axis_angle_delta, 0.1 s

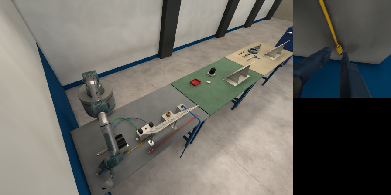R 698 -209 41, -18 -60 -78, 95 -30 1, 31. Base. Camera 1124 -64 1196, -59 36 -72, 51 86 2

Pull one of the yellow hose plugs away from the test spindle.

position: 0.0 0.0 -1.5; rotation: 0.23 -0.78 0.58 0.1
